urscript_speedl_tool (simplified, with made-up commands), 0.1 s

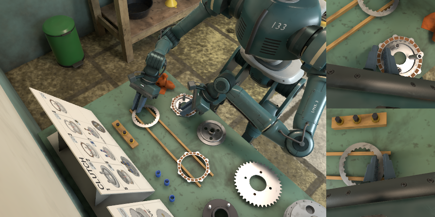R -104 867 623, -37 80 -46, -78 0 63, 13. L 82 854 602, -62 79 0, 16 12 98, 15. Base. Camera 889, 0 81 58, 100 0 0

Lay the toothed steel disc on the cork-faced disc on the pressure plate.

right: speedl(in_tool([0.004, -0.070, -0.142, 0.09, 0.01, -0.27]), a=5)
right: rq_move(255)
left: speedl(in_tool([0.047, -0.044, -0.096, 0.04, 0.06, -0.09]), a=5)
left: rq_move(219)
set_base([0.000, 0.000, 0.00])
